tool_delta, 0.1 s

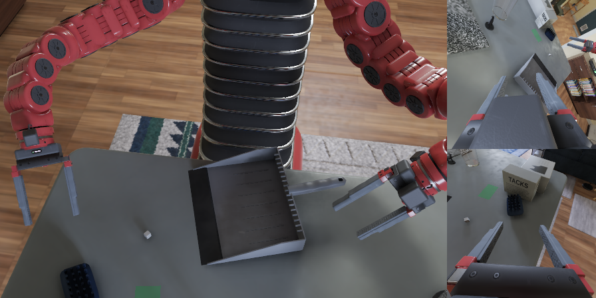R -344 759 430, 19 62 -76, -96 -4 -27, 80. L 234 702 388, -74 65 -18, -65 -61 46, 64. Camera 850, 0 79 62, 100 0 0

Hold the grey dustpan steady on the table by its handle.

R521496527505485495500 L465512505507489537500
